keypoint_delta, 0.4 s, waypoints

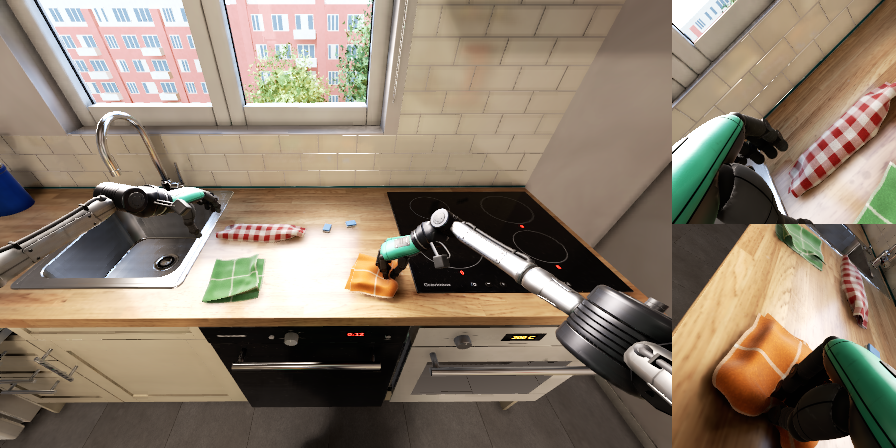R 150 564 465, -2 100 1, -98 -2 19, 0, tips 14 38 125, 20 53 126, 3 52 126, -13 48 122, -27 49 109. L -346 424 534, 6 97 23, -24 24 -94, 73, tips 15 -3 125, 21 -90 125, 4 -91 126, -13 -91 122, -28 -93 108. Base. Head 0 39. Camera 732, 0 63 77, 100 0 0

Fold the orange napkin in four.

R497485501498499498498499498t504528488i500485494m501491496r500500500l500500500 L500500501501500504499502495t500500500i500500500m500500500r500500500l500500500 B500500500 E501500
